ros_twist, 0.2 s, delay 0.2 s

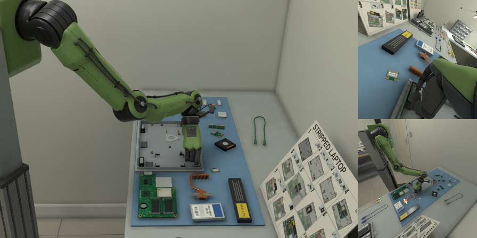R 372 -491 27, 1 -6 -100, -89 -45 1, 3, tips 18 33 107, 18 58 108, 6 45 65, -11 42 58. Base. Camera -891 -1000 978, 79 36 -49, 44 -90 4

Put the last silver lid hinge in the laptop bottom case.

twist: {linear: {x: 0.004, y: -0.001, z: -0.012}, angular: {x: 0.02, y: -0.03, z: 0.00}}
gripper: {position: 0.000}
thumb: {thumb_x: 0.000, thumb_y: 0.000, thumb_z: 0.000}
index: {index_x: 0.000, index_y: 0.000, index_z: 0.000}
middle: {middle_x: 0.000, middle_y: 0.000, middle_z: 0.000}
ring: {ring_x: 0.000, ring_y: 0.000, ring_z: 0.000}
cmd_vel: {linear: {x: 0.000, y: 0.000}, angular: {z: 0.00}}
